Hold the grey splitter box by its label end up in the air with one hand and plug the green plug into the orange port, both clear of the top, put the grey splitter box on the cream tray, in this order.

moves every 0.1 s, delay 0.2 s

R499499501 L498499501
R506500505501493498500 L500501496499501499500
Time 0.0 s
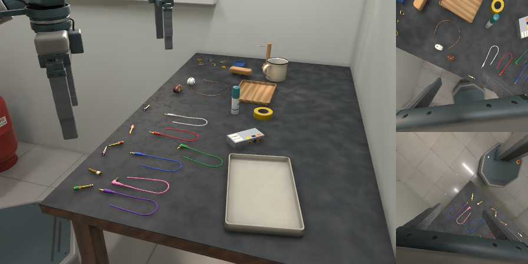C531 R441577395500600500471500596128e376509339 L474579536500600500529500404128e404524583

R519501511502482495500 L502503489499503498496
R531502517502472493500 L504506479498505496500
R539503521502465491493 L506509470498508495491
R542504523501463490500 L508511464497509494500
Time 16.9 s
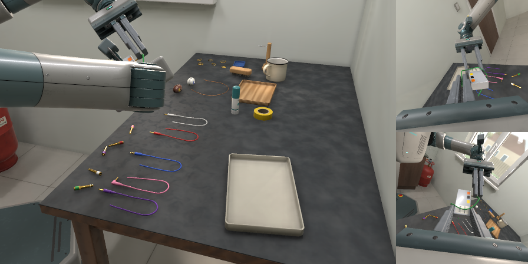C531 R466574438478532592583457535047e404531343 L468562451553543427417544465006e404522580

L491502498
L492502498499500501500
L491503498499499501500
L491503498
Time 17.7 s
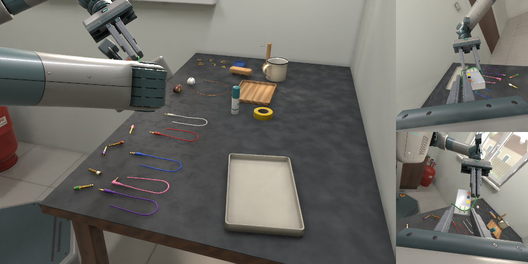C531 R465574438477533591582457537047e404531344 L466563450555543428418544464006e405525581

hold
L499499500
L501498500500502500510
L503497501501502500507
L501498500
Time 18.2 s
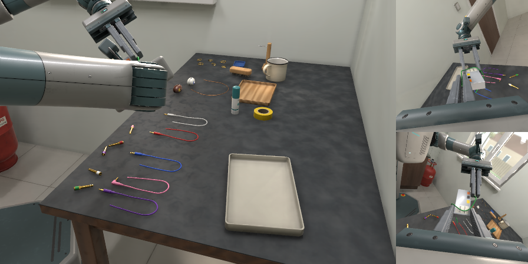C531 R465575438477533591582457537047e404531344 L466563451555543428418544464015e405525581

L500498501
L498497503
L494493509
L489490515
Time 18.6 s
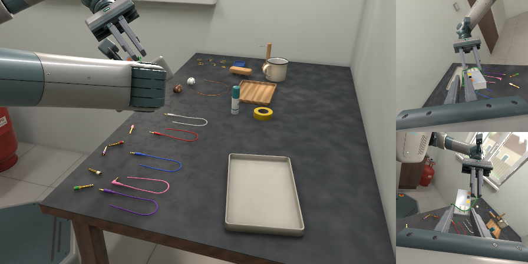C531 R465574438478533592583457535047e404531343 L467563451553543427417544465013e404523580

L487488518
L486490517500500500537
L486497512
L482506506499501501540
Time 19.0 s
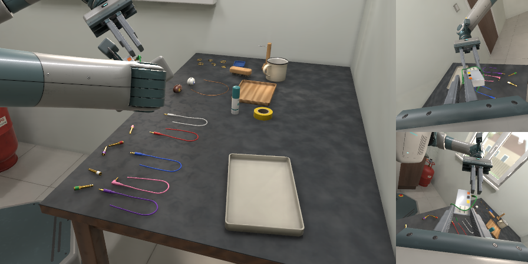C531 R465574438477533592583457536047e404531343 L465560455554543427417544465024e402520585

L475516501499503501530
L471521499499503502520
R507495501502507502490 L474518497
R505495501502507502490 L481513495
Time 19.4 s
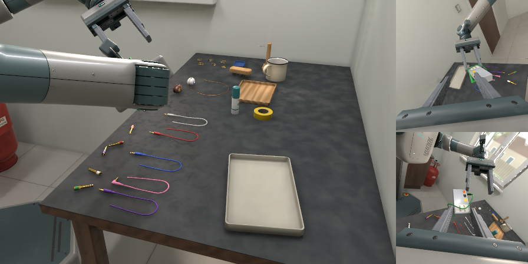C531 R464575438473534590580456540054e405530345 L461562457555541427418545464080e402525588

R502497501502506502490 L495509492
R499498501502505501490 L505509487
R499498501501503501490 L509510484500501501500
R499499501501502500490 L509509485500501500496
